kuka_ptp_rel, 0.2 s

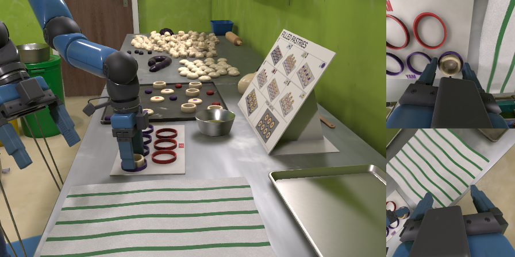R joints 45 -3 132 9 -96 -13, 395 -479 171, 50 -27 -82, -48 -88 0, 94. L joints -48 40 49 -2 -86 41, 482 -216 28, 7 -1 -100, -13 -99 0, 63. Torso joints 702. Base. Camera 681 -1099 456, -5 93 -37, 100 5 -1

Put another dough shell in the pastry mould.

L: PTP_REL {A1 0.07, A2 -0.21, A3 0.69, A4 0.01, A5 -0.47, A6 -0.09}
